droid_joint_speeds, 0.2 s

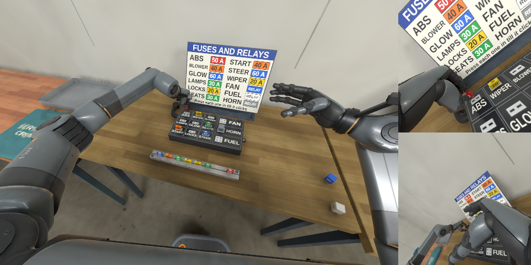R joints -6 39 19 120 -77 55 -139, 470 -195 339, 8 99 -10, 100 -8 -5, 96, tips 17 -13 122, 29 106 123, 6 107 125, -18 107 121. L joints 59 44 -50 68 -124 54 -158, 718 127 97, 5 -1 -100, -98 20 -5, 2, tips 16 -37 123, 24 -55 125, 6 -55 124, -13 -42 57. Torso joints 691. Base. Camera 128 6 582, 65 5 -76, 8 -100 0

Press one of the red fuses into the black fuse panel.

[0.01, 0.00, -0.01, -0.01, 0.00, 0.00, 0.00, 0.00, 0.000, 0.000, 0.000, 0.000, 0.000, 0.000, 0.000, 0.000, 0.000, 0.000, 0.000, 0.000, -0.02, -0.02, -0.02, -0.03, -0.01, -0.05, -0.01, 1.00, 0.000, 0.000, 0.000, 0.000, 0.000, 0.000, 0.000, 0.000, 0.000, 0.000, 0.000, 0.000, 0.000, 0.000, 0.000, 0.00]
